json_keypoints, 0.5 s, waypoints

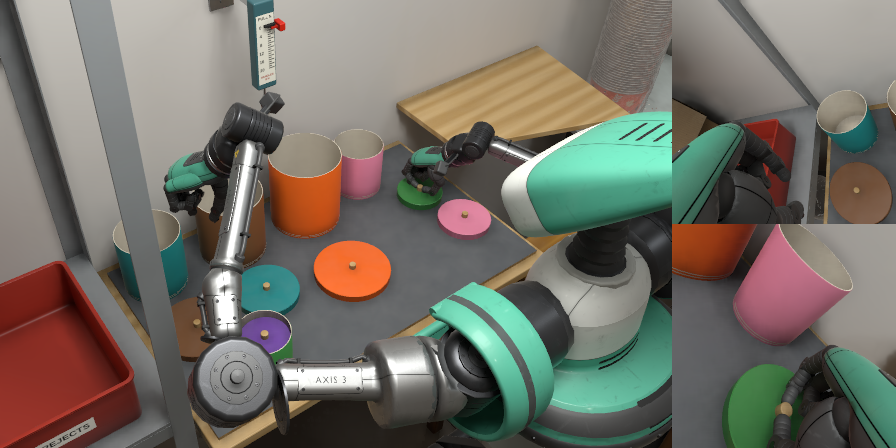R 587 -256 27, 4 1 -100, 98 21 4, 2, tips 18 34 106, 19 58 108, 6 44 70, -10 40 62, -21 40 56. L 482 337 353, 0 0 -100, -85 -53 0, 11, tips 15 -28 124, 15 -65 126, 7 -44 75, -10 -40 66, -22 -39 59. Base. Camera -294 696 1111, 57 -46 -68, -61 -79 3
{"right": {"points": [582.2, -256.9, 146.5, 576.6, -258.0, 26.1, 597.9, -253.4, 27.1], "thumb": [17.6, 33.8, 105.8], "index": [18.5, 57.8, 107.7], "middle": [6.3, 43.5, 69.8], "ring": [-9.8, 40.1, 61.6], "little": [-20.9, 40.0, 55.8]}, "left": {"points": [481.4, 337.7, 472.5, 468.3, 328.9, 352.5, 495.1, 345.4, 352.5], "thumb": [15.0, -28.1, 124.3], "index": [15.1, -65.2, 125.7], "middle": [6.5, -44.0, 74.6], "ring": [-9.9, -40.0, 65.9], "little": [-21.6, -39.0, 59.5]}, "base": [0.0, 0.0, 0.000]}

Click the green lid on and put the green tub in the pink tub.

{"right": {"points": [560.1, -192.6, 209.7, 555.9, -194.0, 89.4, 574.9, -187.9, 90.3], "thumb": [18.6, 42.4, 101.5], "index": [20.5, 47.7, 102.3], "middle": [6.3, 43.5, 64.5], "ring": [-9.7, 40.6, 57.4], "little": [-20.8, 40.3, 52.8]}, "left": {"points": [481.0, 337.7, 472.7, 468.0, 328.9, 352.7, 494.8, 345.4, 352.7], "thumb": [14.8, -27.9, 124.2], "index": [14.9, -65.2, 125.7], "middle": [6.5, -44.0, 74.7], "ring": [-10.0, -40.1, 65.2], "little": [-21.2, -39.1, 59.3]}}
